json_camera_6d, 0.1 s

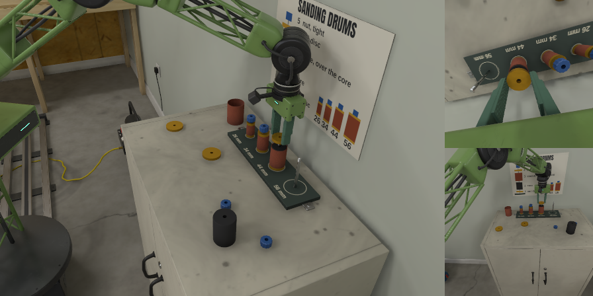R 153 -26 971, -1 81 59, -40 -54 74, 42. Base. Camera 656, 1 -81 -59
{"arm": {"position": [0.153, -0.026, 0.971], "rotation": [-0.917, 0.225, -0.329, -0.398, -0.545, 0.738], "gripper": 0.042}, "base": [0.000, 0.000, 0.000]}

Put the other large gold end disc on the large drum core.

{"arm": {"position": [0.153, -0.022, 0.974], "rotation": [-0.917, 0.225, -0.329, -0.398, -0.545, 0.738], "gripper": 0.034}, "base": [0.000, 0.000, 0.000]}
